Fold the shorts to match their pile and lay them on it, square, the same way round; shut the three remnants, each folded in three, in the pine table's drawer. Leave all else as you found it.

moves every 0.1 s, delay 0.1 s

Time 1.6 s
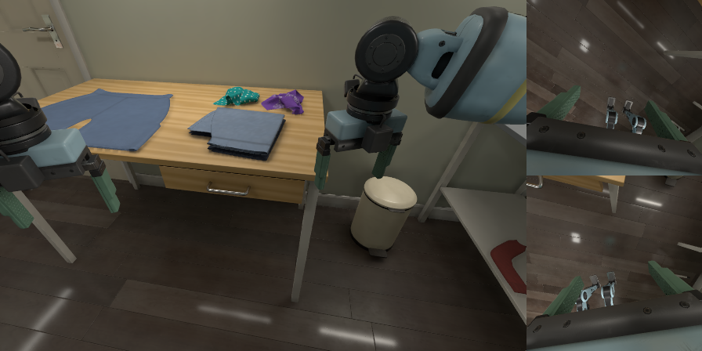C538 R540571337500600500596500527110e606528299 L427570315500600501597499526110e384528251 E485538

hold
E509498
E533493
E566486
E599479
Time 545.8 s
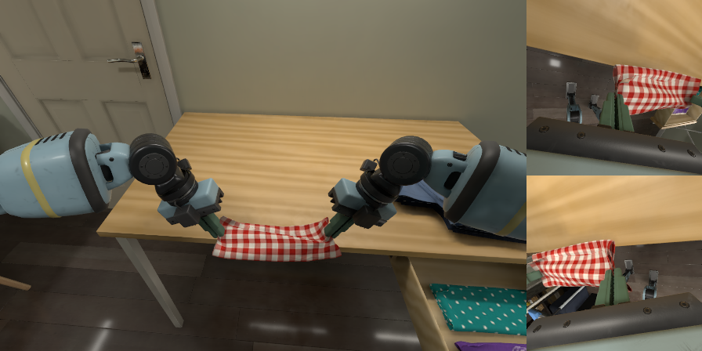C540 R535609329459591501591541498003e613557278 L477609330540592499591460498003e388553293 E505540

B466487500
B475490500
B486494500
hold
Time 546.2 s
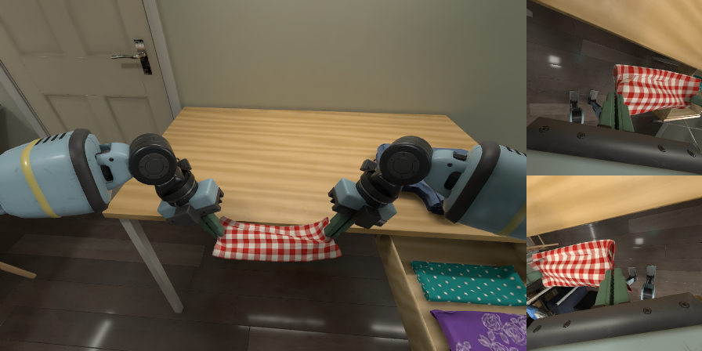C540 R535609329459591501591541499003e614557276 L477609330540592500592460498003e389553291 E505540

B500499500
B500496500
B499492500
B499489500
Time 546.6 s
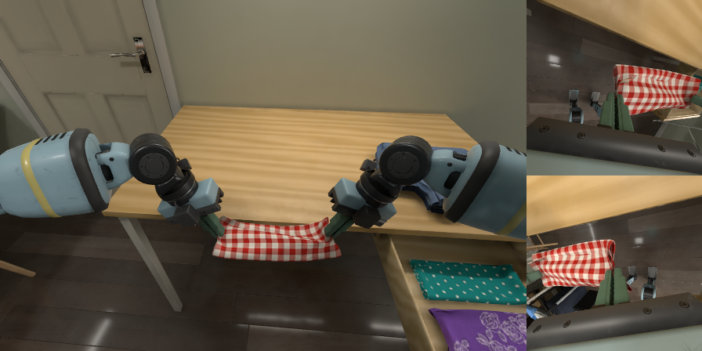C541 R536609328459591500591541498003e614557274 L478610329541591499591459498003e390553289 E505540

B498486500
B498484500
B498481500
B498479500
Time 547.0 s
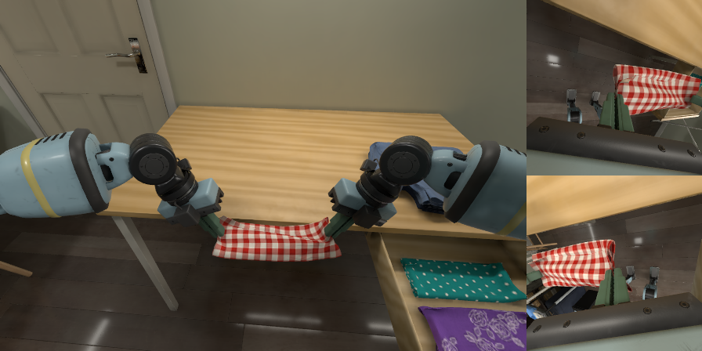C541 R536609328459591500591541498003e613557275 L477609330540591499591460498003e389553290 E505540

B498476500
B498474500
B498472501
B498471501
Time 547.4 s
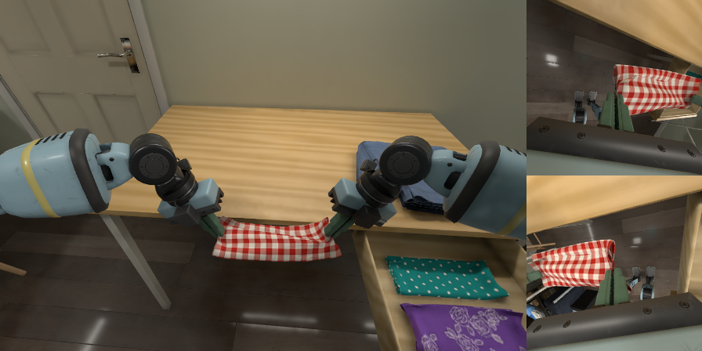C541 R535609328459591500591541498003e612557275 L477609330540591499591460498003e388553290 E505540

B497469500
B497467500
B497465501
B497463501
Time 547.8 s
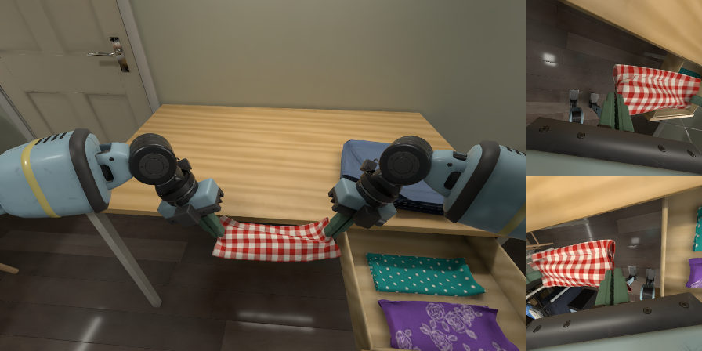C541 R536609328459591501591541498003e612557275 L477609330540591499591460498003e388553290 E505540

B497462500
B497462500
B497461500
B497460501
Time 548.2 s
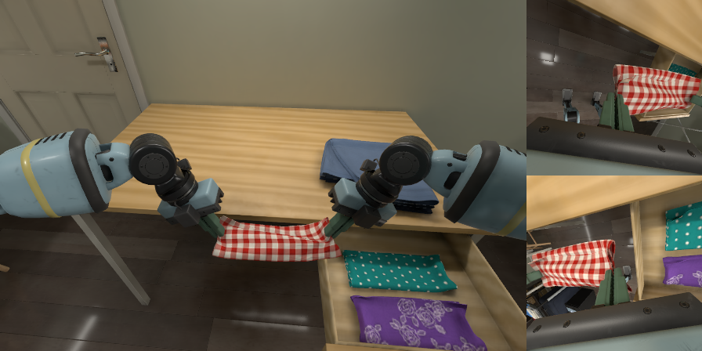C541 R535609328459591500591541498003e612557275 L477609330540592499591460498003e387553290 E505540

B497460501
B497460501
B496460500
B496460500
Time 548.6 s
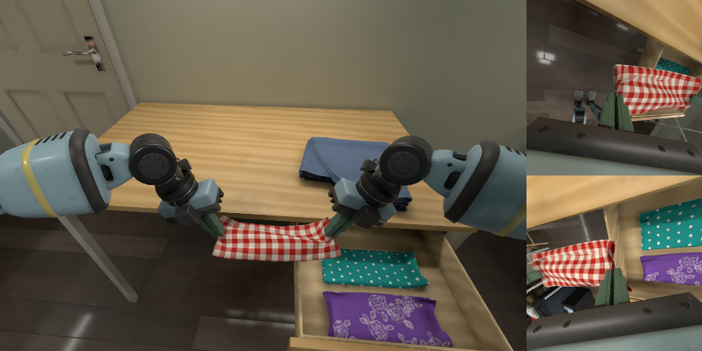C541 R535609328459591500591541498003e612557275 L477609330540591499591460498003e387553290 E505540

B497460500
B497460501
B497462501
B497463500
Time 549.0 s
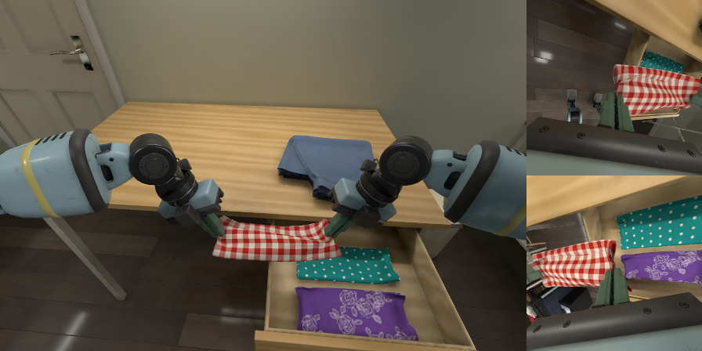C541 R535610328459591500591541498003e612557275 L477609329540592499592460498003e387553290 E505540

B497464500
B497465500
B497467501
B498469501
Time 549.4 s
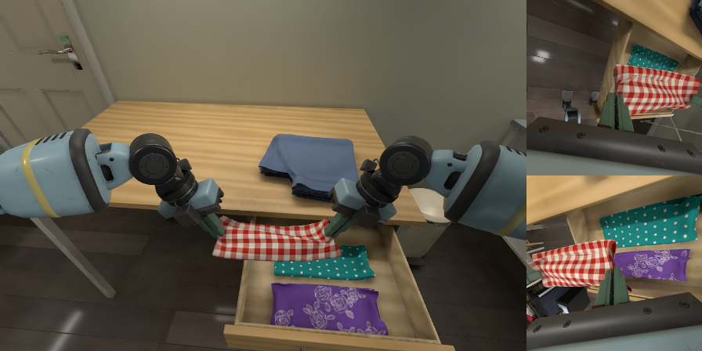C541 R535609328459591500591541498003e614557275 L477609330540592499592460498003e389553290 E505540

B498471500
B498473500
B498475500
B498477500
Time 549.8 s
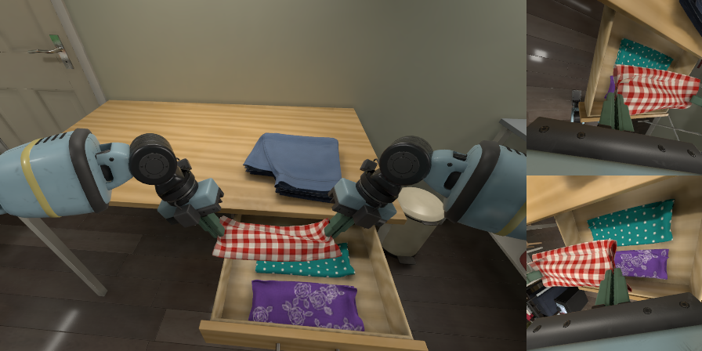C541 R535609328459591500591541498003e612557275 L477609330540592499592460498003e388553290 E505540

B498480500
B498482501
B499485501
B499487500
